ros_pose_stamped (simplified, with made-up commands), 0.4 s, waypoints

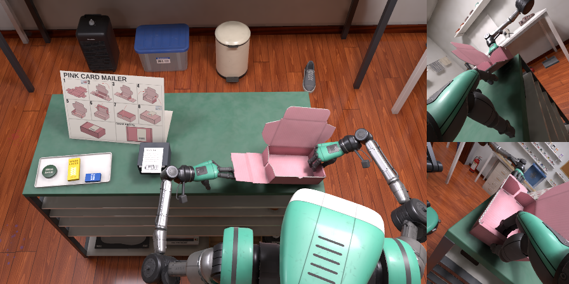R 534 -100 872, -5 25 -97, -24 94 26, 4, tips 15 37 124, 23 56 124, 5 55 123, -10 43 54, -22 41 51. L 434 273 893, 17 -46 -87, -26 83 -49, 96, tips 15 12 123, 23 -106 124, 6 -106 125, -10 -40 66, -21 -39 60. Base. Camera -267 216 2237, 55 6 -83, 8 -100 -2
right_pose: {position: {x: 0.5338, y: -0.0996, z: 0.8722}, orientation: {x: 0.122, y: -0.984, z: -0.130, w: 0.008}}
right_gripper: {position: 0.0037}
right_thumb: {thumb_x: 0.0154, thumb_y: 0.0367, thumb_z: 0.1240}
right_index: {index_x: 0.0230, index_y: 0.0556, index_z: 0.1240}
right_middle: {middle_x: 0.0052, middle_y: 0.0552, middle_z: 0.1232}
right_ring: {ring_x: -0.0097, ring_y: 0.0434, ring_z: 0.0540}
right_little: {little_x: -0.0222, little_y: 0.0412, little_z: 0.0511}
left_pose: {position: {x: 0.4340, y: 0.2731, z: 0.8934}, orientation: {x: -0.147, y: 0.956, z: -0.250, w: 0.048}}
left_gripper: {position: 0.0960}
left_thumb: {thumb_x: 0.0151, thumb_y: 0.0122, thumb_z: 0.1230}
left_index: {index_x: 0.0234, index_y: -0.1057, index_z: 0.1241}
left_middle: {middle_x: 0.0061, middle_y: -0.1064, middle_z: 0.1250}
left_ring: {ring_x: -0.0103, ring_y: -0.0403, ring_z: 0.0664}
left_little: {little_x: -0.0210, little_y: -0.0386, little_z: 0.0602}
base: {forward: 0.0000, left: 0.0000, turn_left: 0.000}

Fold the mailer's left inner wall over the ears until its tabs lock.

right_pose: {position: {x: 0.5322, y: -0.0968, z: 0.8653}, orientation: {x: 0.122, y: -0.988, z: -0.089, w: 0.014}}
right_gripper: {position: 0.0000}
right_thumb: {thumb_x: 0.0186, thumb_y: 0.0651, thumb_z: 0.1109}
right_index: {index_x: 0.0214, index_y: 0.0465, index_z: 0.1202}
right_middle: {middle_x: 0.0050, middle_y: 0.0472, middle_z: 0.1195}
right_ring: {ring_x: -0.0099, ring_y: 0.0435, ring_z: 0.0560}
right_little: {little_x: -0.0218, little_y: 0.0412, little_z: 0.0509}
left_pose: {position: {x: 0.4361, y: 0.2633, z: 0.8954}, orientation: {x: -0.147, y: 0.946, z: -0.285, w: 0.050}}
left_thumb: {thumb_x: 0.0151, thumb_y: 0.0082, thumb_z: 0.1240}
left_index: {index_x: 0.0234, index_y: -0.1017, index_z: 0.1251}
left_middle: {middle_x: 0.0061, middle_y: -0.1034, middle_z: 0.1250}
left_ring: {ring_x: -0.0104, ring_y: -0.0404, ring_z: 0.0662}
left_little: {little_x: -0.0211, little_y: -0.0386, little_z: 0.0592}
